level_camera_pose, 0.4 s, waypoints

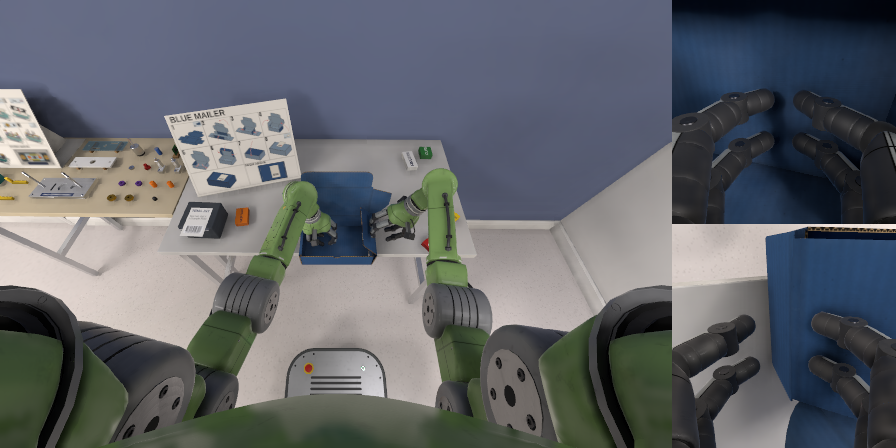R 146 700 408, -44 90 0, -90 -44 -1, 40, tips 18 -28 146, 18 28 146, -18 27 146, -18 -28 146. L -37 772 424, 24 97 1, -97 24 -2, 13, tips 18 14 146, 18 -15 147, -18 -15 147, -18 15 147. Base. Head 0 58. Camera 792, 0 85 53, 100 0 0
R537675352456590500410456499040t500500500i500500500m500500500r500500500 L491693356524597501403524498013t500500500i500500500m500500500r500500500 B500500500 E500500

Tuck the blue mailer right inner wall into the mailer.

R528682352474597500403474499040i500501500m500502501 L491697355524597500403524498025t501512504m500499500r500512504 E499500
